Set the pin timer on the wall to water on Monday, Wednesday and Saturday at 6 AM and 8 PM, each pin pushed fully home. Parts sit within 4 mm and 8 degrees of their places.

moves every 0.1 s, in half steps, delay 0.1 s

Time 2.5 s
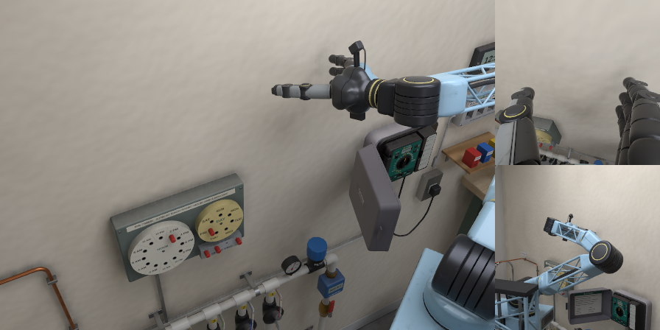C542 R539656490436529571576512564152t500408676i530590678m500590678r470590678e685658490

hold
B495500500
B484500500
B474500500
B473500500
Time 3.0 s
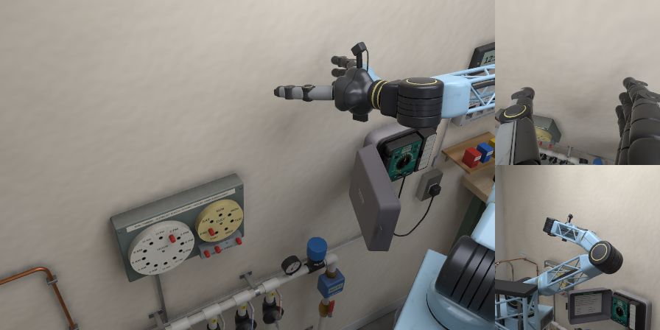C542 R543656487436529571576512564152t500408676i530590678m500590678r470590678e690657487

B483500500
hold
hold
hold
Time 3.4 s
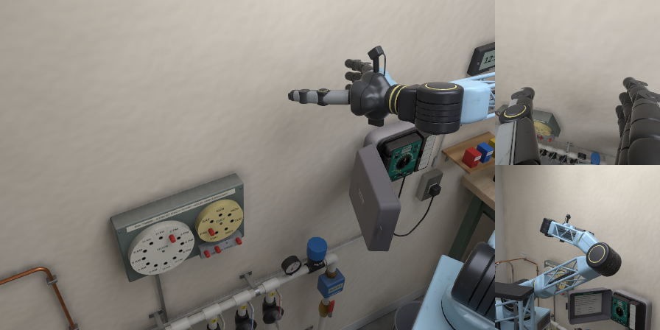C542 R547656485436529571576512564152t500408676i530590678m500590678r470590678e694658485

hold
hold
hold
hold
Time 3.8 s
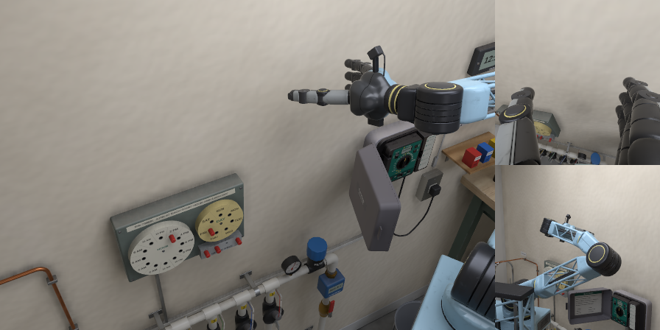C542 R547656485436529571576512564152t500408676i530590678m500590678r470590678e694658485

hold
Ri500501499r500501499
Ri500509496r500509496
Ri500517491r500517491
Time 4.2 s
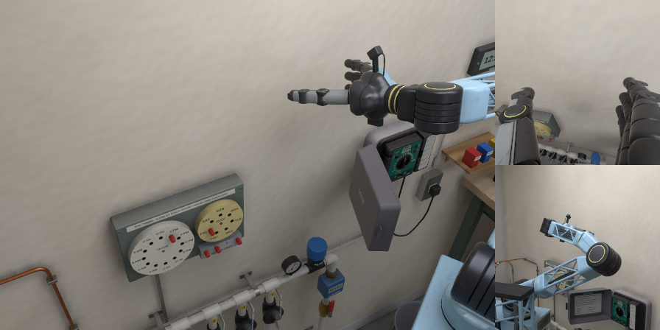C542 R547656485436529571576512564152t500408676i530592677m500590678r470592677e694658485

Ri500527485r500527485
Ri500521487r500521487
Ri500516489r500516489
Ri500506495r500506495
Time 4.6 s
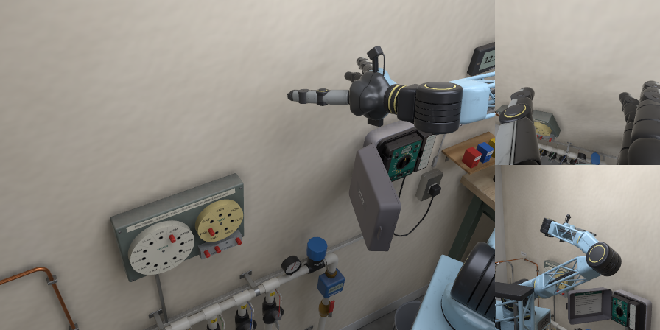C542 R547656485436529571576512564152t500407676i530618663m500590678r470618663e694658485

Ri500508493r500508493
Ri500505496r500505496
R496502500501500498500t500503500i500503497m500498500r500503497
R489506498503500495500t500506500m500494500
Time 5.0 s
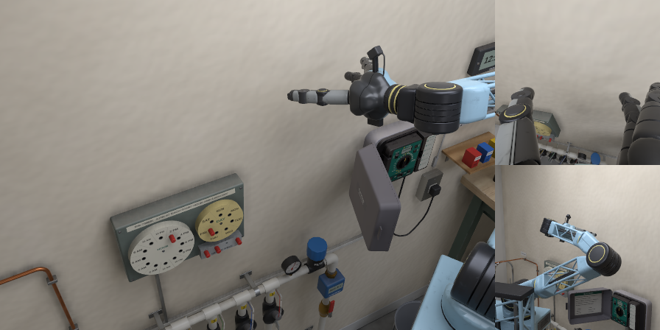C542 R547656485436529571576512564152t500408676i530624658m500590678r470624658e694657485

R475514494506500487500t500509500m500491500
R460526489510500476500t500510500m500490500
R446536486514502469500t500510499m500490499
R438540483519502465500t500509499m500490499
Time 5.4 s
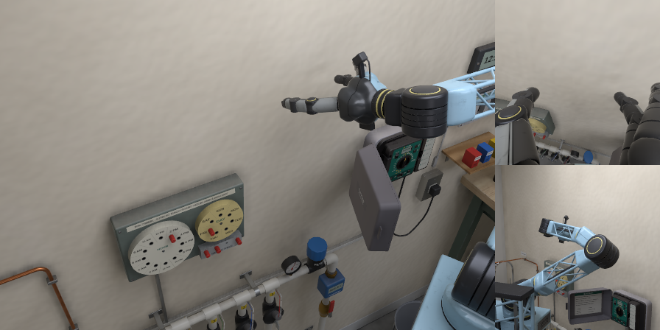C542 R540662483441534573577496564134t500420676i530625657m500577678r470625657e684645483

R439542481521502461500t500507500m500490500
R441542481521500461500t500506500m500490500
R446540477522500460500t500506500m500489500
R449540476522498460500t500507500m500488500
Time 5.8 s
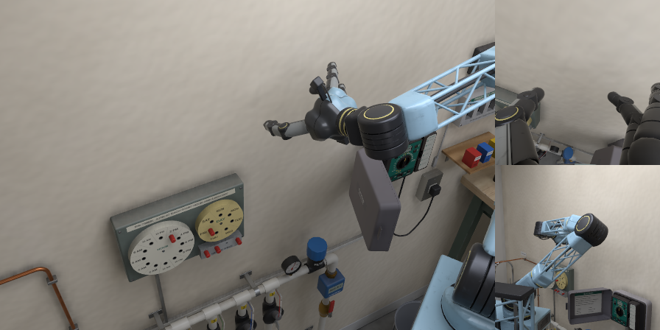C542 R528670479451537579571464560113t500428676i530625657m500564678r470625657e664625474

R447540475522498460500t500508500m500489500
R450540474522496460500t500508499m500495500
R456540473522494460500t500509500m500496500
R461540472520494460500t500509500
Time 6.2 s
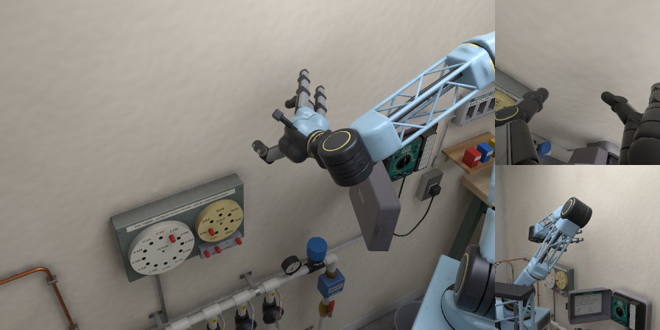C542 R518679474460535584555436553095t500436676i530625657m500555678r470625657e643610460

R463540473520492460500t500499500m500497500
R467536473517492464500t500507500i500496504m500483499r500496504
R475532475513492468500t500500499i500500501m500499500r500500501
R479528478509490470500t500504500m500503500
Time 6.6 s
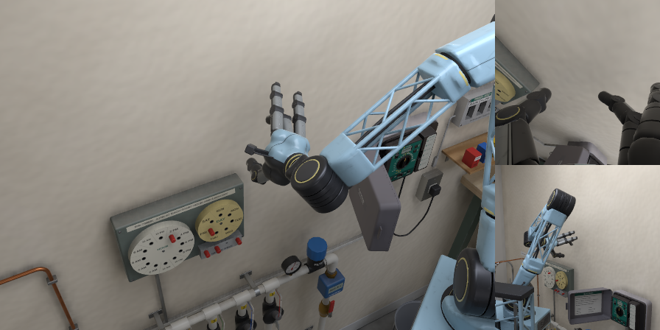C542 R511686469465534587533417545080t500442676i530624658m500545678r470624658e626601446

R479528480509490470500t500504500e455482454
R478530479509490470500t500503500i500501499m500504500r500501499e454482444
R477530472511488467500e452496475
R477536465512484458500t500501500e447510510
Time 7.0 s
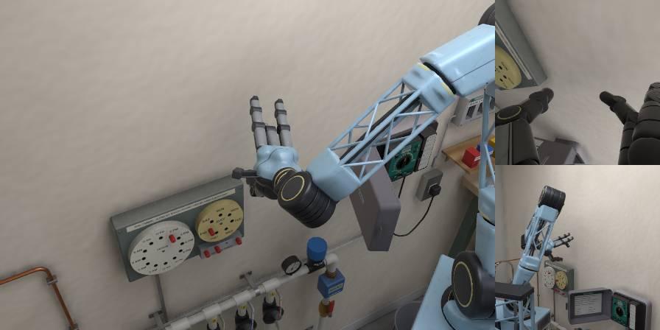C542 R507692464466535587510409540085t500444676i530623658m500552678r470623658e616598437

R476542467511480451500i500502498r500502498e445516520
R473544460512476449500e444516515
R469546444515468441500e445516513
R468548434517458430500e444516511
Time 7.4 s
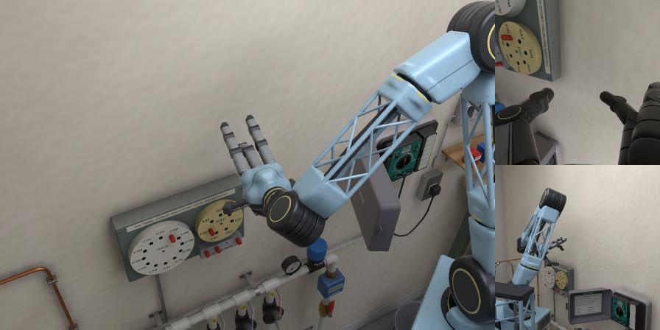C542 R501702455465539585468410528085t500444676i530623659m500553678r470623659e604602441

R466552433517454426500r500503497e446518512
R463552433517452426500i500503497e443522512
R461554437519450427500e441528516
R461558446518450429500e437532518
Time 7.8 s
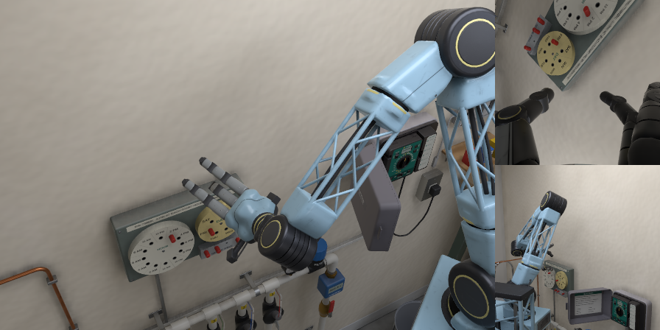C542 R494713441460548578421439497085t500444676i530623659m500553678r470623659e591607443

R461562457518454432500e434536520
R458562465515456437500e435540521
R461558472513460445500e443538521
R467544482510468457500
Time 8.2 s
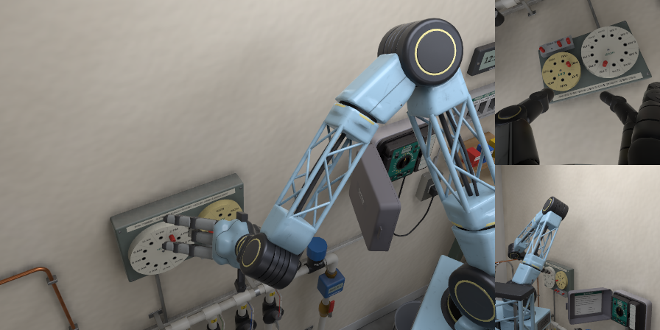C542 R485726433461558572408483464085t500444676i530622659m500553678r470622659e577615447

R474530489507476469500
R480518490503484480500
R489510495502490489500
hold
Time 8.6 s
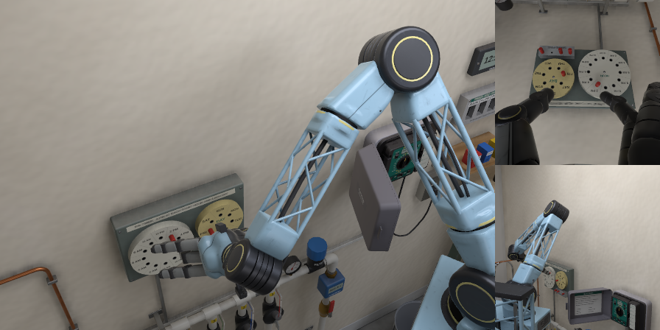C542 R481731431462561570412500453085t500444676i530622659m500553678r470622659e572618448

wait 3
R500500500
hold
hold
R496504500503502502500t500503500i500502498m500497500r500502498
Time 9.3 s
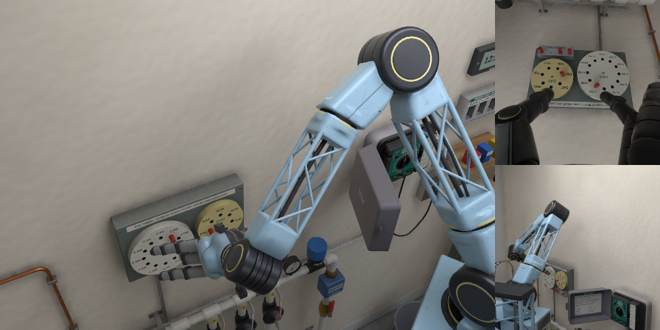C542 R481731431462561569412500452085t500444676i530622659m500553678r470622659e572618448

R488510500509504508500t500506500m500494500
R478520498518504516500t500509500m500490500
R472528497528502524500t500511500i500503497m500489500e415546474
R467532496533502530500t500512500m500488500e398562468
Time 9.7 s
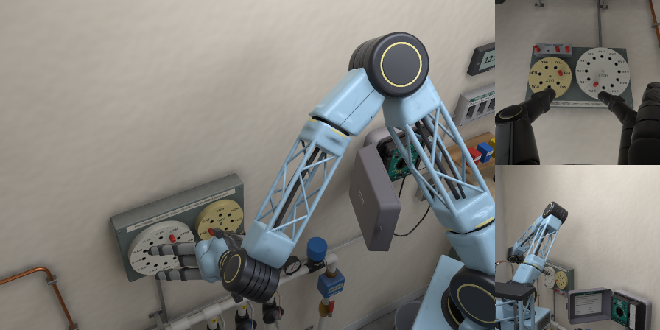C542 R477733431459552575411497454072t500450676i530621660m500546678r470621660e561624445

R462534498537504532500t500512500m500488500e390576461
R458536500539504533500t500512500m500488500e387588455
R456538503540506534500t500512500m500489500e388598453
R456536511537506532500t500512500m500489500e403590452
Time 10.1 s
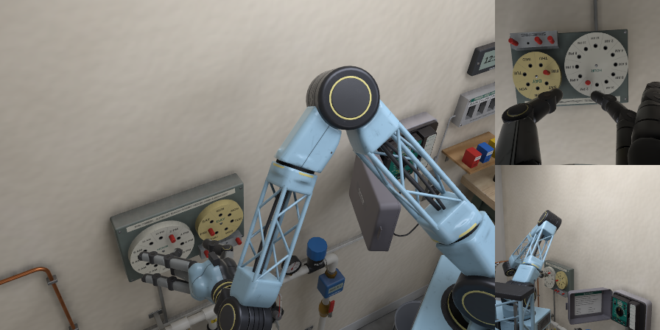C542 R469739431453521586412488454044t500464676i530621660m500531678r470621660e539641437

R460526523527504521500t500505500m500495500e438556453
R469512532516502512500t500505500m500495500e470518456
R478502536t500502499m500497499e492490463
R483500532502498501500t500508498i500501499m500489497r500501499e503480469
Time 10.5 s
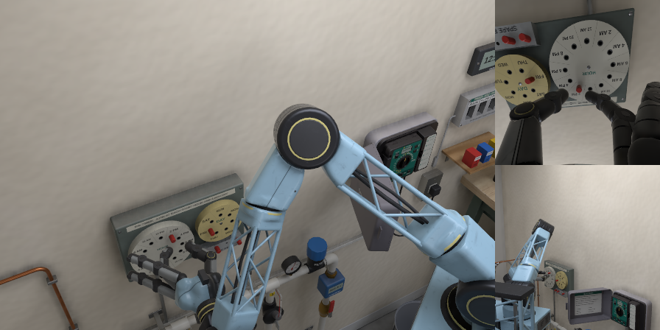C542 R461744436454501589412484455028t500472676i530621660m500523678r470621660e530647428

R488500523t500502500i500504496m500499500r500503497e506482475
R494500513t500503499i500504497m500496499r500503497e505488484
R499498506500500500500t500500501i500505496m500504502r500505496e502494492
Ri500504496
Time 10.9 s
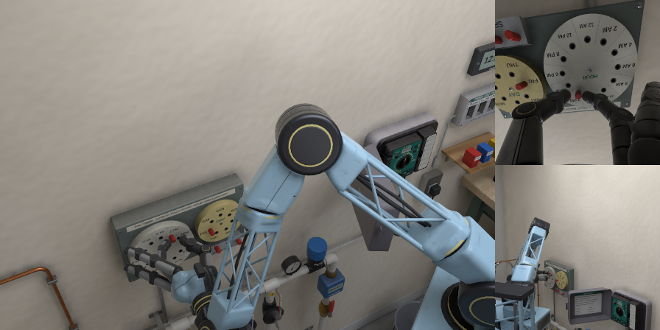C542 R459744440453500588413484454019t500476675i530622659m500518677r470621661e531644424

R500500500
Ri500502498m500502500
Ri500503497
hold
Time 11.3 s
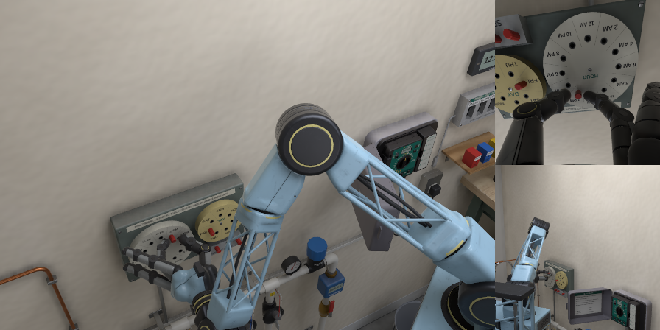C542 R459744441453500589413484454023t500476676i530621660m500522678r470625657e531644424

Ri500504496
hold
Rt500503500i500503497m500497500
R496498502499500502500t500505500m500495500e502494489
R495496504t500505500e502490485
Rt500505500m500495500e502492489
Rt500505500m500495500
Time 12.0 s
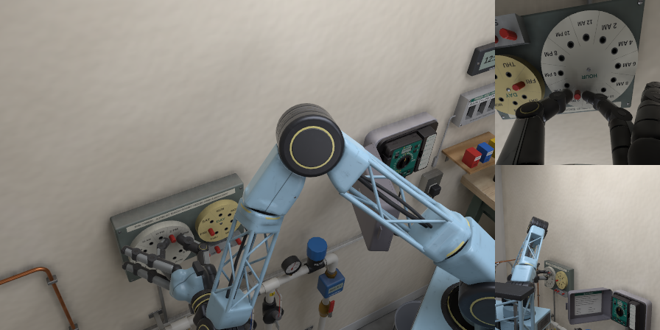C542 R458743441453500588413483454013t500481676i530620661m500517678r470625657e531643422

R501500503t500505500m500495500
Rt500502499m500496498r500499501
Rt500511495i500502499m500481491r500496504
R501500498t500520490i500498502m500468483r500493506
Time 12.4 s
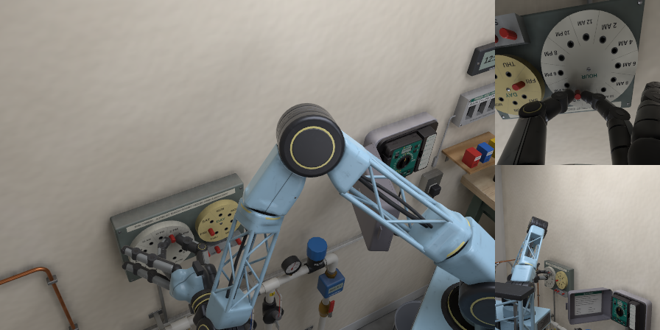C542 R458743441453500588413483454008t500483676i530621661m500515678r470624657e531643422

R506500490t500525487i500494505m500463478r500492507e500494484
R513500475i500492506m500464479r500490507e499488464
R520500460i500492506m500463479r500493505e497484447
R510508452498500503500i500493505r500494504e491496443
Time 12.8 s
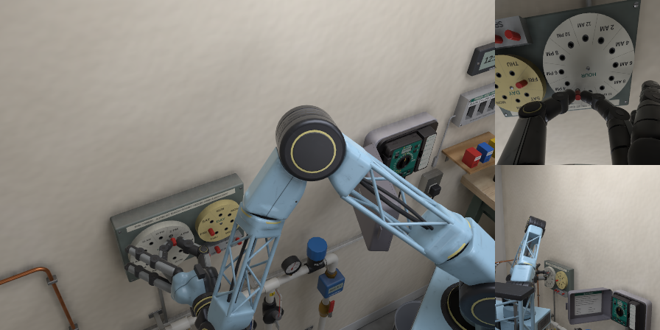C542 R461743437453500588413483454006t500485675i530613667m500514677r470612667e531641416

R478526447494500510500i500493505r500492505
R449540450491500515500e460548462
R435544460491500515500i500497502r500493504e460548450
R438538474492500514500i500500499r500494503e468544457
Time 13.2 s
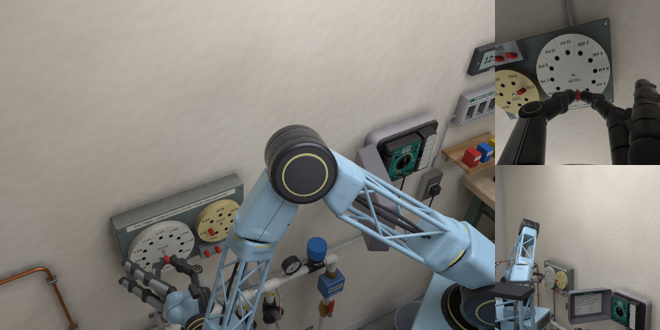C542 R452750427453500588415473455006t500485675i530607671m500514677r470604672e524649406

R449528488494500510500
R460520501495498509500i500498501r500496502
R475510510i500493504r500496502
R489502510
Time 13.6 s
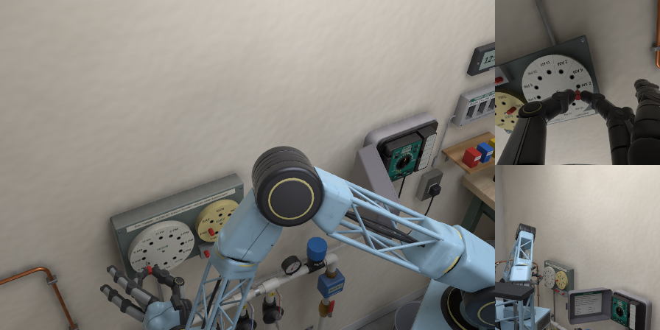C542 R444755426453500589417466456006t500485675i530604672m500514677r470599675e521655403

hold
R499500502500500500500i500497501r500497501
hold
R500500500t500523489i500498501
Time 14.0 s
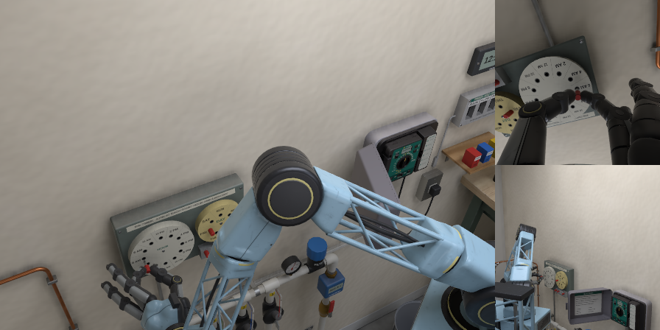C542 R443755427453500588417466456006t500485675i530598675m500514677r470595676e521655403

Ri500497501
hold
hold
hold
R501498503
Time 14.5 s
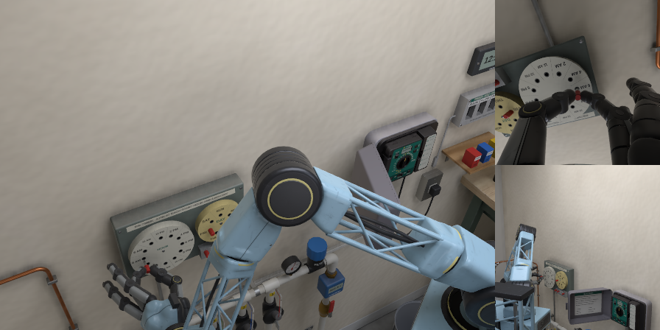C542 R443755427453500588417466456006t500485675i530595676m500514677r470595676e521655404

R500498507
R498498511
R495496511
R495496511
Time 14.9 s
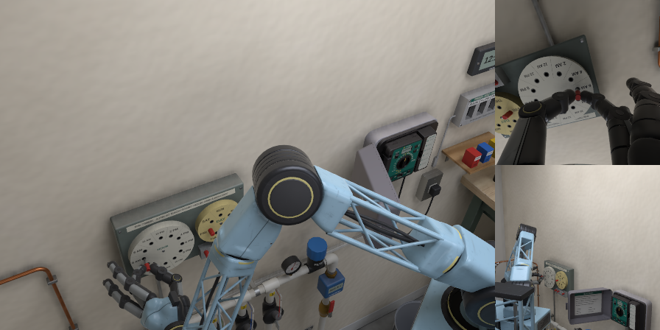C542 R443754428453500588417466456006t500485675i530595676m500514677r470595676e521654404

R496498510
R496500510
R495500511
R497500512
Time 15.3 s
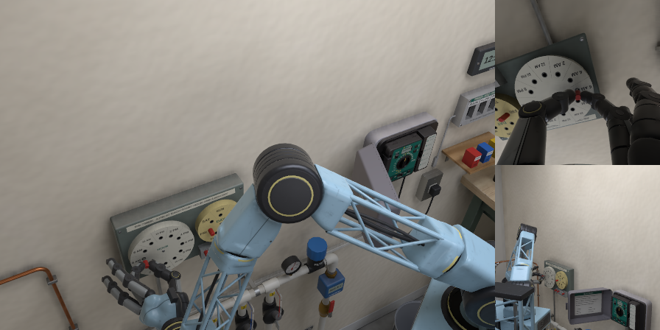C542 R442754430453500588417466456006t500485675i530595676m500514677r470595676e521654405

R497500512
R497500512
R497498512
R498498508
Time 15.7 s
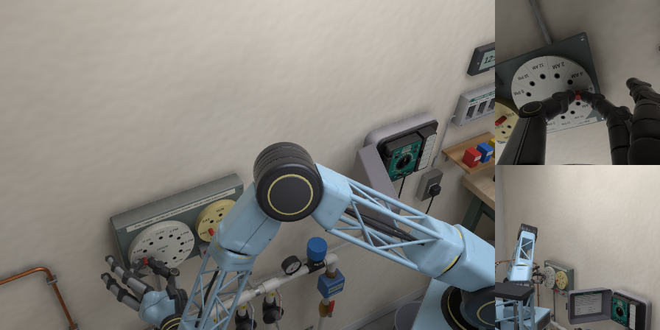C542 R441754432453500588417466456006t500485675i530595676m500514677r470595676e521654406

hold
hold
R500500504501500498500t500515494m500474488
R501500503503500495500t500504499m500493498
Rt500499500m500500501
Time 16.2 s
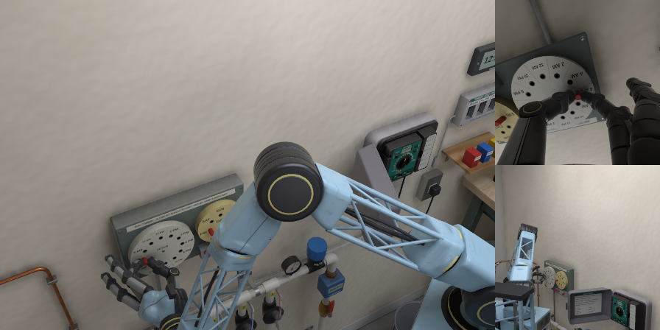C542 R441754432453500588416467456006t500485675i530595676m500514677r470595676e521654406

Rm500501500
Rt500499499
Rm500501499
Rt500497500m500503500
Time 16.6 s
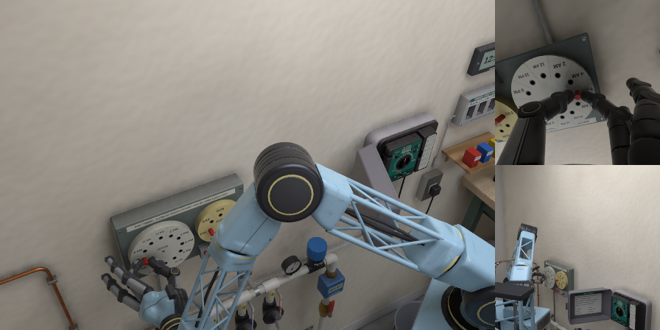C542 R441754432453500588416468456010t500482675i530595676m500516677r470595676e521654406

Rt500494500i500512494m500506500r500512494
Rt500492501i500517491m500507501r500517491
Rt500492501i500517490m500507501r500517490
R501498503t500493501i500516489m500506501r500516489
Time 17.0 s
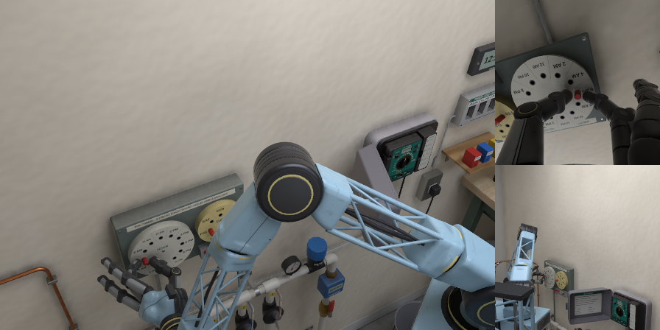C542 R441754432453500588416468456020t500477675i530610668m500521677r470610669e521654406

R505498496t500494501i500513490m500505501r500514489
R511500486t500500501i500510492m500499500
R525504471500500504500t500507498i500501499m500489497r500501499
R541508464495500511500t500514496i500494505m500480493r500493505
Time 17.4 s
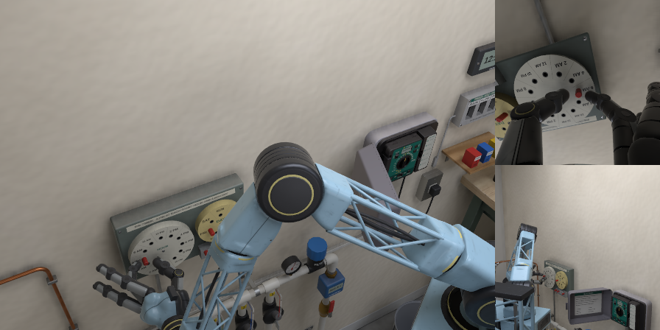C542 R444754429453500588416468456023t500475675i530622659m500521677r470622659e521654404

R561520481489500522500t500501500i500502498m500501501r500503498
R576530506484500530500e500498493
R584538528481502535500e500500493
R582538531479502539500e500500481
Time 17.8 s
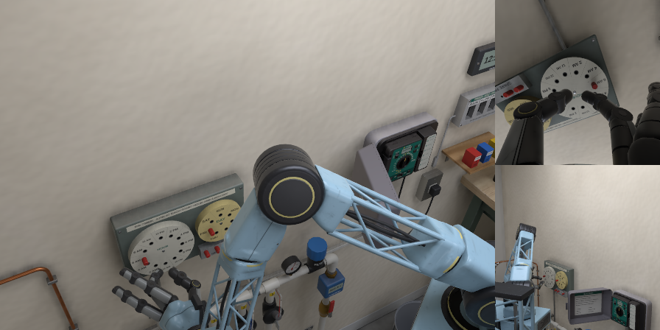C542 R458760429453500588425447460020t500477675i530624658m500520678r470625657e521654403

R579538539479502539500e497506489
R576536544480502540500e495506485
R570534547481502535500e494512499
R559532545483502532500
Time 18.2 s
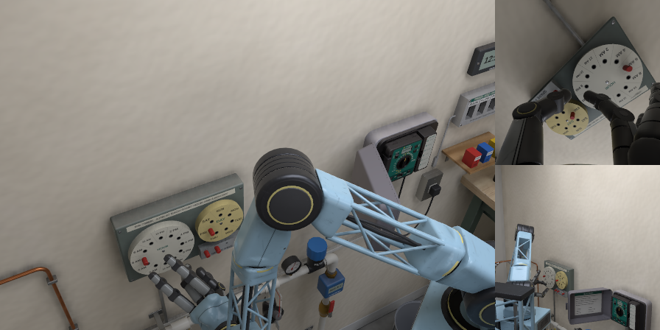C542 R474767437452500588443424469022t500476675i530624657m500521678r470624657e520655401

R546526547486502527500
R531522549489502522500e494512513
R509510543e498502492
R493502531498500503500e500496488
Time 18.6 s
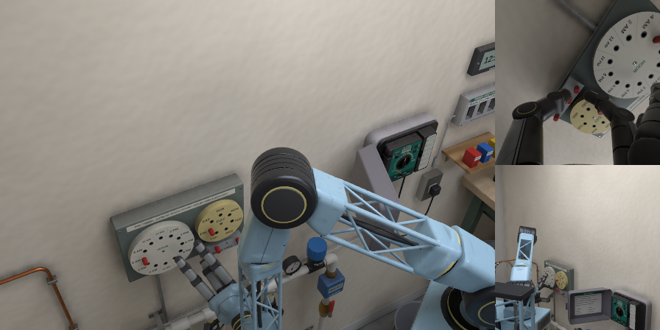C542 R480772447453499588456414476022t500476675i530624657m500521678r470624657e519658404

R488500523
R491500518
hold
hold
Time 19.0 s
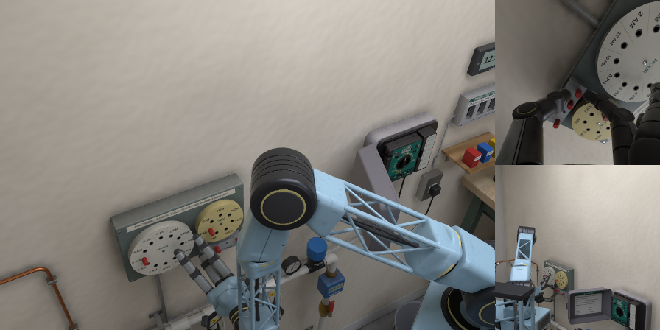C542 R478772451453500588456414476022t500476675i530624657m500521678r470624657e519657404

R500500500
hold
hold
hold
R497498505t500501500m500498500
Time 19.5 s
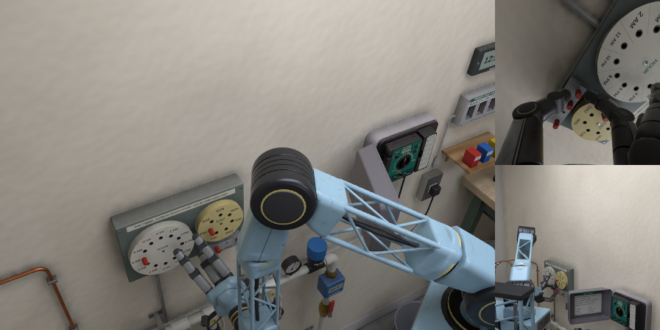C542 R478772451453500588456414476022t500476675i530624657m500521678r470624657e519657404

R496498510t500504500m500495500
R498498508
Rt500504501m500495500
Rt500504500m500495500
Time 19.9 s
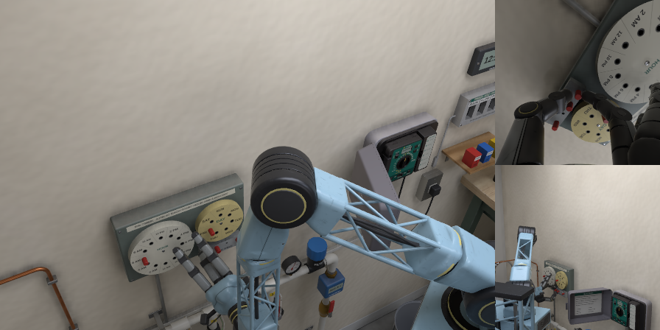C542 R478771452453500588456414476014t500480675i530624657m500517678r470624657e520657404

Rt500504500m500495500
Rt500505500m500500499
Rt500500501m500498499
R504500493t500508496i500497503m500484493r500498501
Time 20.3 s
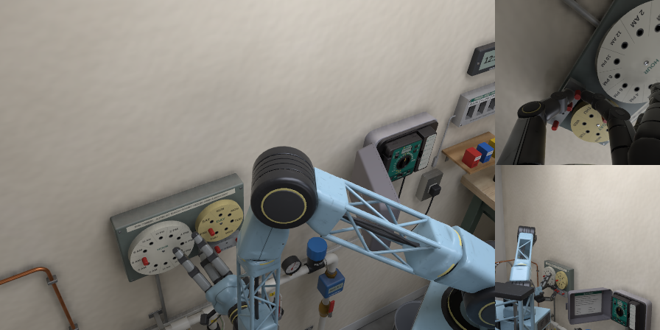C542 R478772452453500588456414476010t500483676i530624657m500517678r470624657e520657404

R509500485t500517492i500493506m500469485r500495504
R516500470t500524487i500493506m500461477r500492507
R516498458501500498500i500492506m500462478r500493506
R494484449504500493500i500492506r500494504
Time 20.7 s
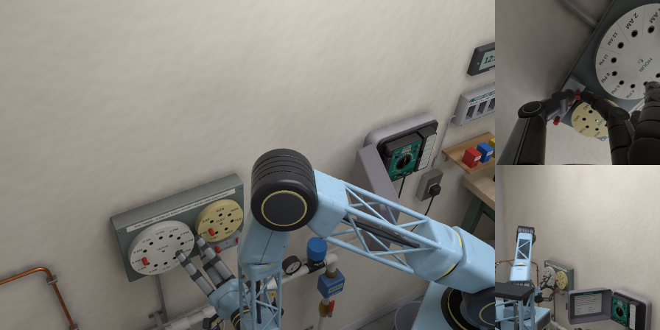C542 R480771446453500588455414476006t500485674i530617663m500514677r470615665e519657401

R466466449507500485500i500492506r500495504
R448458459508502484500t500522489i500492505r500497502
R443460470508502484500i500492505
R447468487507500488500i500492505
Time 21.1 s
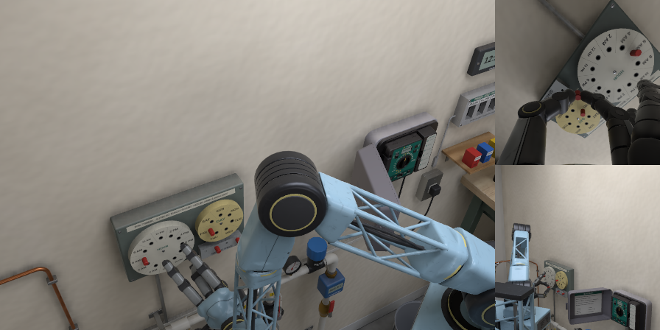C542 R471764438454500589446420472006t500485674i530607670m500514677r470608670e522651395

R457476497505498491500i500492505r500498501
R474484508
R487492511501500498500r500497502
Rr500497502
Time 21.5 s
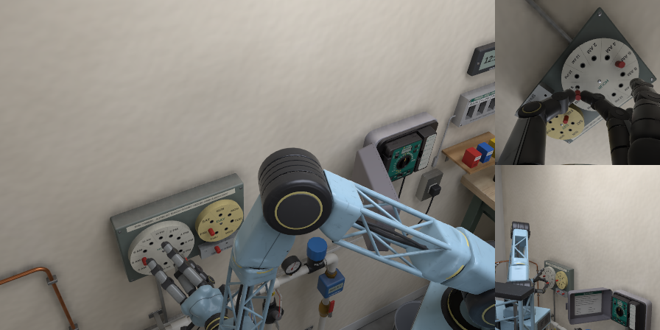C542 R465760438454500589443424470006t500485674i530600675m500514677r470606671e524649395

hold
R502500501r500499500
hold
Rr500499500
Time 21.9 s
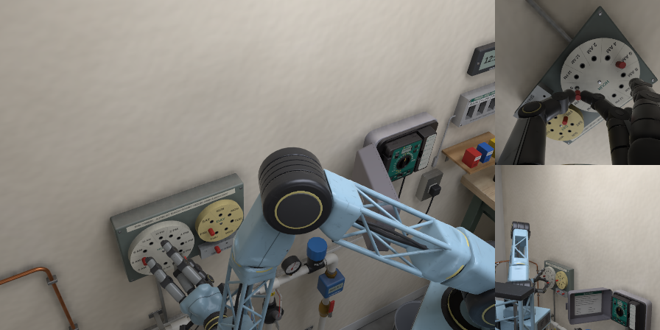C542 R465760438453500589443424470006t500485674i530599675m500514677r470604672e523649395

Rr500496502
hold
R500500500r500495502
hold
R499500502r500497501
R497500505r500497501
R496498510
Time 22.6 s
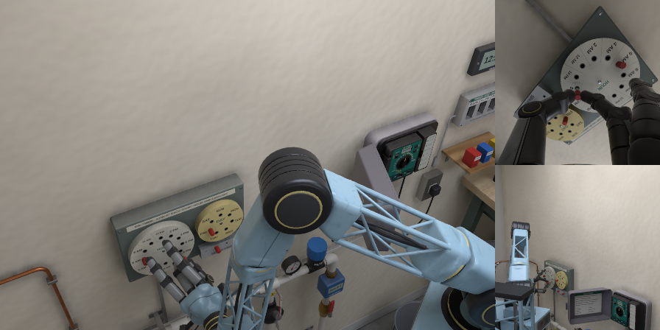C542 R464761438453500589443424470006t500485674i530599675m500514677r470597675e523649395

R498498511
R498498511
R496500510
R495500511
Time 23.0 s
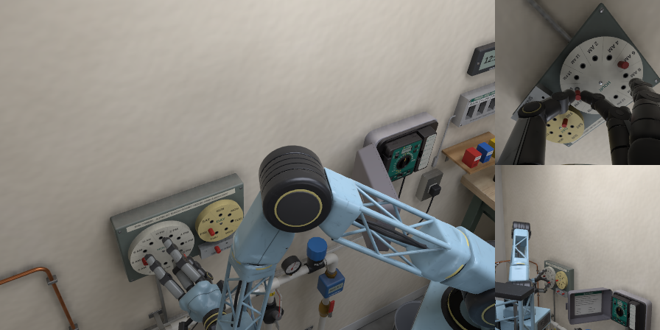C542 R464760441453500589443424470006t500485674i530599675m500514677r470595676e524649396

R496500510
R496500510
R496500510
R495500511
